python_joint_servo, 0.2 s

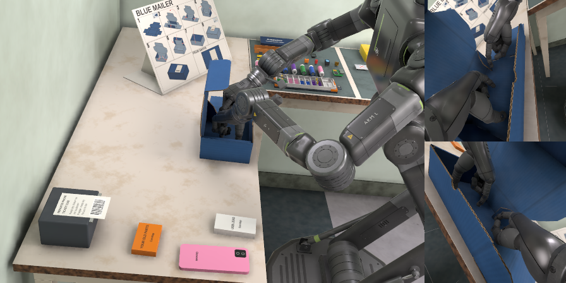R joints 33 45 -60 109 25 -44 34, 451 -123 829, 16 11 -98, 84 50 19, 0, tips 33 78 94, 30 108 121, 5 40 64, -10 37 59, -22 38 54. L joints 45 28 -63 96 51 -57 1, 453 23 837, 0 0 -100, -56 83 0, 43, tips 14 -8 125, 15 -89 126, 6 -44 73, -10 -40 65, -21 -40 58. Torso joints 344. Base. Camera 496 1343 1694, 0 -84 -55, -99 -6 9
right.servo_j([0.570, 0.789, -1.044, 1.903, 0.443, -0.772, 0.593])
right.gripper.move(0.000)
right.move_thumb(0.033, 0.078, 0.094)
right.move_index(0.030, 0.108, 0.121)
right.move_middle(0.005, 0.040, 0.064)
right.move_ring(-0.010, 0.037, 0.059)
right.move_little(-0.022, 0.038, 0.054)
left.servo_j([0.787, 0.494, -1.106, 1.674, 0.886, -1.000, 0.019])
left.gripper.move(0.043)
left.move_thumb(0.014, -0.008, 0.125)
left.move_index(0.015, -0.089, 0.126)
left.move_middle(0.006, -0.044, 0.073)
left.move_ring(-0.010, -0.040, 0.065)
left.move_little(-0.021, -0.040, 0.058)
torso.move(0.344)
base.move(0.000, 0.000, 0.000)

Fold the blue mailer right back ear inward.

right.servo_j([0.577, 0.789, -1.047, 1.896, 0.450, -0.770, 0.585])
right.move_thumb(0.033, 0.078, 0.095)
right.move_index(0.030, 0.112, 0.121)
right.move_little(-0.022, 0.038, 0.055)
left.servo_j([0.766, 0.494, -1.120, 1.651, 0.874, -0.984, 0.008])
left.gripper.move(0.055)
left.move_thumb(0.015, 0.000, 0.125)
left.move_index(0.015, -0.095, 0.126)
left.move_middle(0.006, -0.044, 0.072)
left.move_ring(-0.010, -0.040, 0.064)
